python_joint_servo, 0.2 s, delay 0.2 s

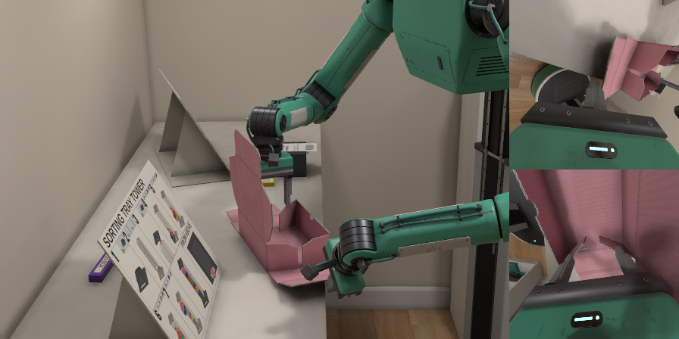R joints 27 24 -51 102 36 -100 -38, 486 -116 83, 0 0 -100, 100 1 0, 80. L joints 10 44 -34 92 83 -64 12, 467 243 28, 0 -65 -76, 0 -76 65, 0. Torso joints 810. Base. Camera 1017 1600 812, -26 -90 -34, -96 29 -3
right.servo_j([0.471, 0.422, -0.890, 1.775, 0.636, -1.740, -0.672])
right.gripper.move(0.080)
left.servo_j([0.174, 0.770, -0.596, 1.606, 1.451, -1.113, 0.214])
left.gripper.move(0.000)
torso.move(0.810)
base.move(0.000, 0.000, 0.000)

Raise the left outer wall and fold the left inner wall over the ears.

right.servo_j([0.467, 0.423, -0.893, 1.762, 0.635, -1.732, -0.677])
right.gripper.move(0.081)
left.servo_j([0.254, 0.749, -0.613, 1.721, 1.379, -1.154, 0.406])
